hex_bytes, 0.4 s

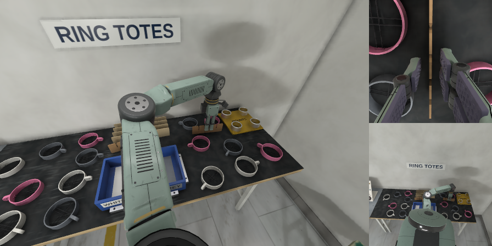R 127 493 567, 0 100 0, 15 0 -99, 26. Base. Head -13 40. Camera 547, 0 64 77, 100 0 0

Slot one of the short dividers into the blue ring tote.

7FC8017FF800800800FFF800800800800800
